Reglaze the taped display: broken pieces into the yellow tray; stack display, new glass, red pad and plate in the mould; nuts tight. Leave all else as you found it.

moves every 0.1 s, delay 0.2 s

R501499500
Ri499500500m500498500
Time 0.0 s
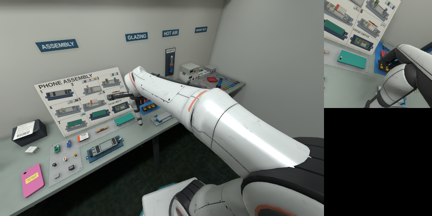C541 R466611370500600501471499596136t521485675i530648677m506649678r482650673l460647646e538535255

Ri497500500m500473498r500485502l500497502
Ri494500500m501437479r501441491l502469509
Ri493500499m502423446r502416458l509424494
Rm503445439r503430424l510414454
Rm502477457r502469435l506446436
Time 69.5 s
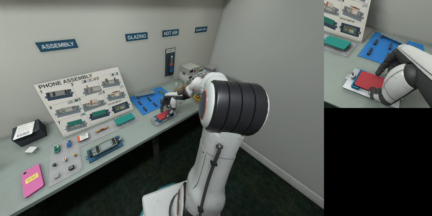C541 R505634395466591475442501582023t521536676i522597678m509562602r486555591l470556583e533537293

hold
hold
R500494499
R499488500t500498500i499502500
R497482505t500492500i499508500
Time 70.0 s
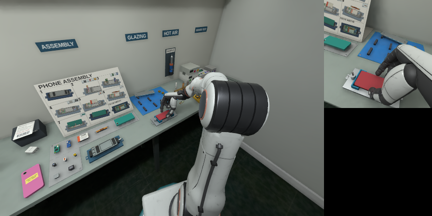C541 R505634395466591475442501582023t521535677i522597678m509562605r486557594l470556585e533537293

R493480511500501500500t500491500i500509500
R487486521500503501500t500493500
R481494531499504501500
R477499539499504501500
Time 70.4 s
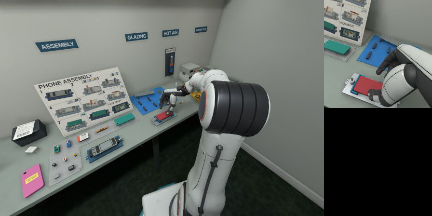C541 R503628397466591476443500582033t521529677i521604679m509562605r486557594l470556585e533537293

R474500543500505502500
R473500544500505502500
R473500545501506502500
R472500545501506502500
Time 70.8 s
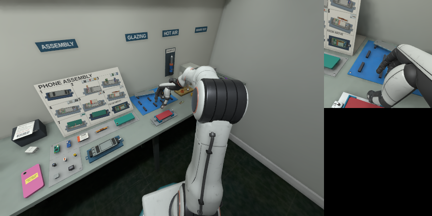C541 R493626413463590476448501585037t521526677i522607678m509562605r486557594l470556585e532541304

R472500545501506502500
R473500544501506502500
R473500545501506502500
R473500545501506502500
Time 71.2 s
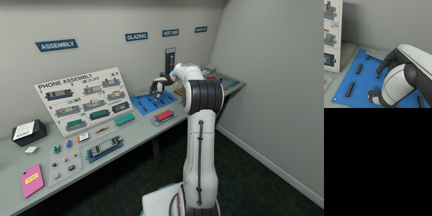C541 R481626433460589477454502589037t521526677i522607678m509562605r486557594l470556585e528550320

R473501544501506502500
R476506540501506502500
R480510533502505502500
R486508523502504502500
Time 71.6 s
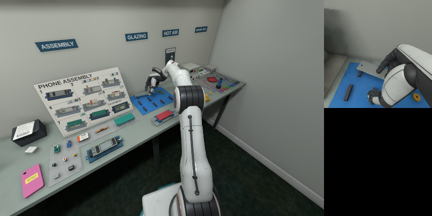C541 R469626452456588479460502592037t521526677i522607678m509562605r486557594l470556585e524564335

R491503515
R496500507
hold
hold
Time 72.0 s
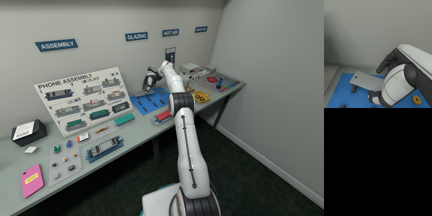C541 R461630464454587481464501593037t521526677i522607678m509562605r486557594l470556585e520576344

hold
R501502500500501500500
R501505500
R500510500
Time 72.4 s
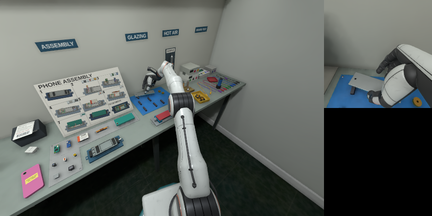C541 R462630464454587483465500594037t521526677i522607678m509562605r486557594l470556585e520576343

R500513500501501501500
R500513500
R501510500
R501507500
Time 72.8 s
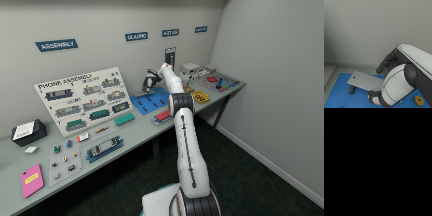C541 R462634465453587483466500594037t521526677i522607678m509562605r486557594l470556585e520576343

R500504499
R500501499
hold
Rt500504500i499496500
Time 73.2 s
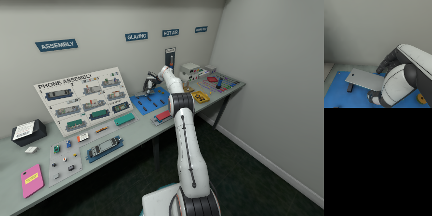C541 R460638466453586483466500594037t521526677i522607678m509562605r486557594l470556585e519577345

Rt500509500i499490500
Rt500513500i500486500
Rt500501500i500498499
Rt501503499i501496498m500500498r500501498l501500498
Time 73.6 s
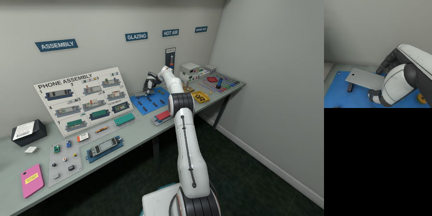C541 R462638465453587484467500594029t521531677i521601679m509562605r486557594l470556585e520577344

Rt501509498i502490497m500499495r500500496l501500496
Rt501514497i502487497r500500496
Rt501513497m500500495r500500496l501501496
Rt501515497i501486497m500500495r500500496l501501496
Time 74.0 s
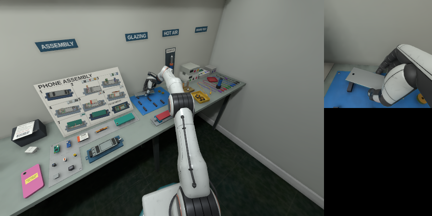C541 R460638466453587483466500594027t521532677i522599678m509561602r486557591l470556582e519577345

Rr500500496
Rm500500496r499501496l500501497
Rm500500496r499501496l500501497
hold
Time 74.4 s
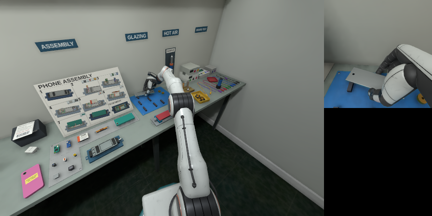C541 R460638466453587483466500594026t521533676i521599678m509561596r486557586l470557578e519577345

R501498499m500501496r500501497l500501497
R501497498
hold
Rm500502498r500502498l500501499
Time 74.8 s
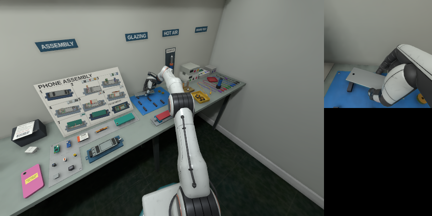C541 R460638466453587483466500594027t521533676i521599678m509562591r486558582l469559574e519577345

hold
hold
R500493499r499502499
R501486499
R503478496
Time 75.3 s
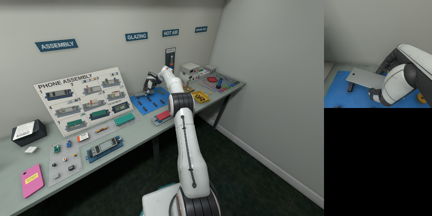C541 R460638465453587483466500594028t521533676i521599678m509564589r486560580l469560573e519577344

R506474491500499500500
R512480480500498500500
R519489470500497500500
R525495461500496500500
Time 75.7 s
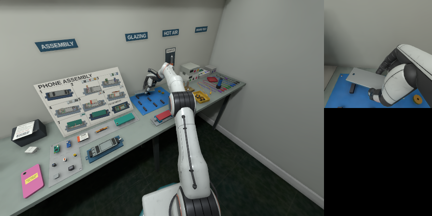C541 R461631464453587483466499594028t521533676i521599678m509564589r486561579l469560573e520573342

R528497456499495500500
R529499453499494500500
R529499453499494500500
R530498452499494500500
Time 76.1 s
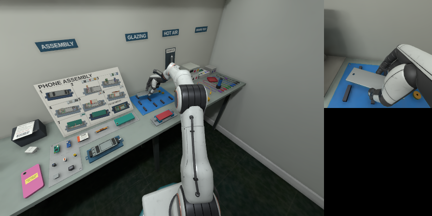C541 R473628447453587482462499592028t521533676i521599678m509564589r486561579l469560573e526558329

R530498453499493500500
R529498452498493500500
R529499453498494499500
R530499452499494499500
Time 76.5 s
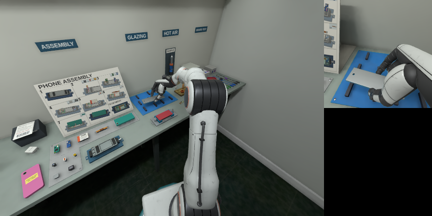C541 R486628427455587479455498589028t521533676i521599678m509564589r486561579l469560573e531547314

R529498453499493500500
R526498458498493500500
R523499464498495500500
R516499473498496500500
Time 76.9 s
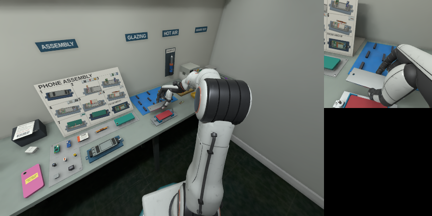C541 R498628407457587476448497586028t521533676i521599678m509564589r486561579l469560573e534540301

R510499483
R504499493
hold
hold
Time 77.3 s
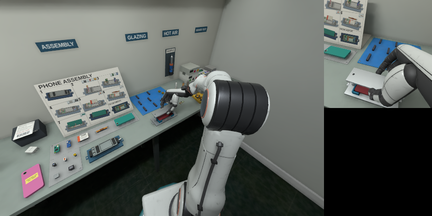C541 R505628395457587474444498583028t521533676i521599678m509564589r486561579l469560573e534538294

R501499499
R501499499500499500500
R500500499
R499501498
